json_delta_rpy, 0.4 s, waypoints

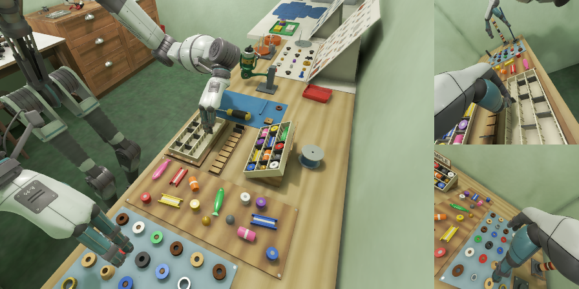R 583 -333 171, 0 0 -100, 100 0 0, 119, tips 21 -14 152, 30 130 154, 6 130 155. L 571 134 61, 0 -16 -99, -26 95 -15, 0, tips 21 -51 153, 25 -68 154, 9 -54 79. Base. Camera 876 -366 582, -33 60 -73, 89 45 -3

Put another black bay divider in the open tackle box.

{"right": {"position": {"x": 0.6, "y": 0.1, "z": -0.3}, "rotation": {"roll": -0.1, "pitch": 0.0, "yaw": 0.0}, "thumb": {"thumb_x": -0.1, "thumb_y": 0.1, "thumb_z": 0.0}, "index": {"index_x": 0.0, "index_y": -0.1, "index_z": 0.0}, "middle": {"middle_x": 0.0, "middle_y": -0.1, "middle_z": 0.0}}, "left": {"position": {"x": -0.1, "y": 0.2, "z": -2.3}, "rotation": {"roll": -0.5, "pitch": 0.2, "yaw": 0.0}, "thumb": {"thumb_x": 2.0, "thumb_y": -15.5, "thumb_z": -5.6}, "index": {"index_x": 2.3, "index_y": 14.8, "index_z": -5.7}, "middle": {"middle_x": 0.0, "middle_y": -0.9, "middle_z": -0.6}}, "base": {"forward": 0.2, "left": 0.0, "turn_left": 0.0}}
